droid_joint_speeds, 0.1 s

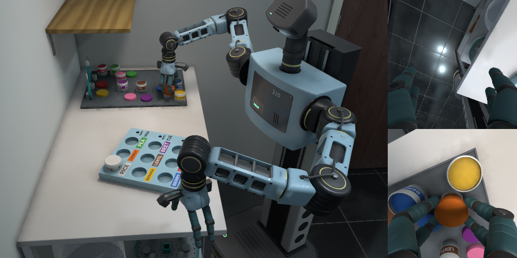R joints 66 128 -79 119 -81 76 126, 226 -539 877, 1 -1 -100, 70 71 0, 36, tips 19 -27 130, 19 25 130, -19 27 130, -19 -29 130. L joints 88 44 -74 84 -93 104 -50, 531 240 948, 0 0 -100, 0 -100 0, 112, tips 19 66 131, 19 -66 131, -19 -66 131, -19 66 131. Torso joints 610. Base. Camera 835 772 1676, -40 -71 -58, -88 48 2

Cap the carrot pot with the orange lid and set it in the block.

[0.12, 0.07, 0.18, 0.04, 0.07, 0.27, 0.00, 0.81, 0.000, 0.000, 0.000, 0.000, 0.000, 0.000, 0.000, 0.000, 0.000, 0.000, 0.000, 0.000, 0.00, 0.03, 0.01, 0.02, 0.01, 0.00, -0.01, 0.00, 0.000, 0.000, 0.000, 0.000, 0.000, 0.000, 0.000, 0.000, 0.000, 0.000, 0.000, 0.000, -0.003, 0.000, 0.000, 0.00]
